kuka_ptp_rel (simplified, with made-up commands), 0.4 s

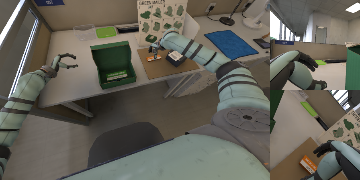R joints 52 63 -41 96 72 -73 60, 596 -299 102, -1 1 -100, 100 6 -1, 67, tips 13 0 104, 18 79 105, 3 79 105. L joints 31 47 -19 94 97 -26 19, 605 187 146, 25 -83 -50, -93 -6 -37, 36, tips 12 -15 104, 17 -64 105, 3 -63 105. Torso joints 201. Base. Head -16 53. Camera 153 -21 551, 42 -17 -89, -28 -96 5

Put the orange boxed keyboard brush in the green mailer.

R: PTP_REL {A1 2.87, A2 -4.05, A3 0.53, A4 -18.35, A5 3.89, A6 7.79, A7 -18.49}
R: GRIP(66.4)
L: PTP_REL {A1 -0.06, A2 0.05, A3 0.02, A4 0.11, A5 -0.04, A6 0.03, A7 0.05}
